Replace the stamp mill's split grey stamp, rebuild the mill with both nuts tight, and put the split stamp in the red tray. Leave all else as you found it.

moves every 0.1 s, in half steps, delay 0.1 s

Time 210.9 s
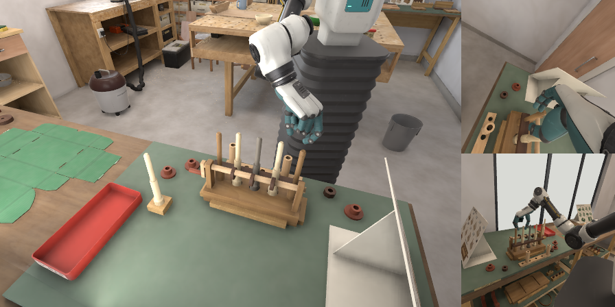C540 R539585377500600499574499432030t515524624i523569625m506569625r490540566l478539559e529575461

R437486499495564498500
R443494495493568497500
R450498494493564497500
R456500496495558498500
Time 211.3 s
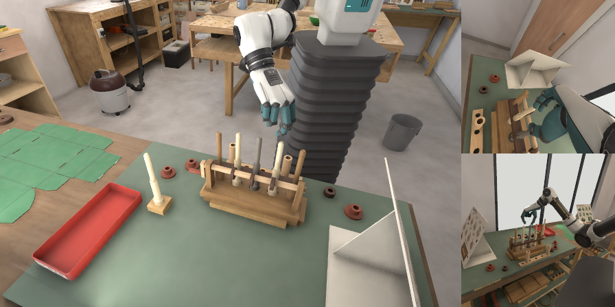C540 R526583376501600494537494407030t515524624i523569625m506569625r490540566l478539559e523576469

R467508496496546498500
R481520498498528499500
R492522499498514499500
hold
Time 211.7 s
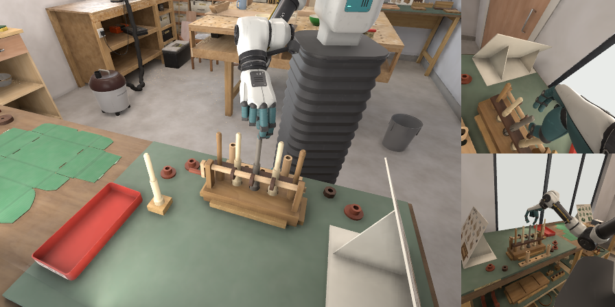C540 R520586375501600492511492401030t515524624i523569625m506569625r490540566l478539559e524579472

R501500503499500502500
hold
hold
hold
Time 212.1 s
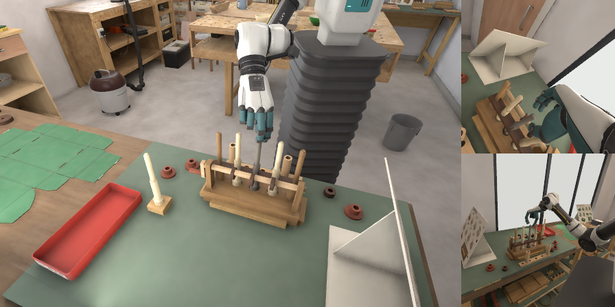C540 R519587375501600491510491401030t515524624i523569625m506569625r490540566l478539559e524579473

R504514502
R503530503
R503538503
R501530503t500506500i500496500m500494500
R504518502t500512500i500490500m500488500
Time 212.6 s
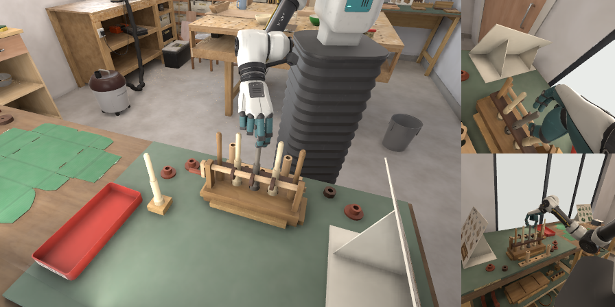C540 R519593376501600491510491401030t515524624i523569625m506569625r490540566l478539559e525581475

R504506502i500490500m500488500
Rt500501500i500500501m500499500
Rt501505498i500498499m500498498r500500499l501500499
Rt501508498i500497499m500496498r500500497l501500497
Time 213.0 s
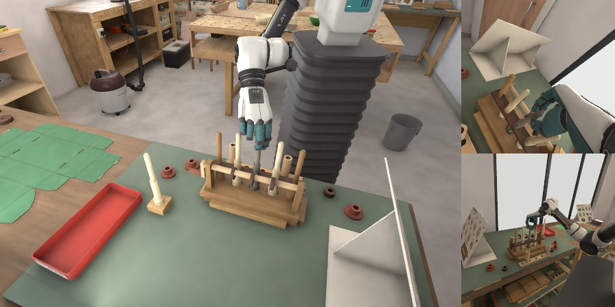C540 R519595376501600491510491401013t515533624i524562626m506560625r490540566l478539559e525581475

Rt501507499m500495499
Rt500503500i500498500m500498500r500500497
Rt500504499m500498499r500500497l500500498
Rt500505498i499498499m500497499l500500498
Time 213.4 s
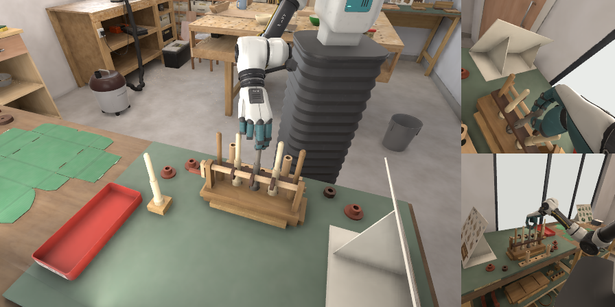C540 R519595376501600491510491401008t515536624i524559625m507558625r490540562l479539556e525581476

Rt500506498r500500497l500501498
Rt500506498i499496499m499496499r500500497l501501498
R502488501l501501498
R502470501t500507498r500501498l500501498
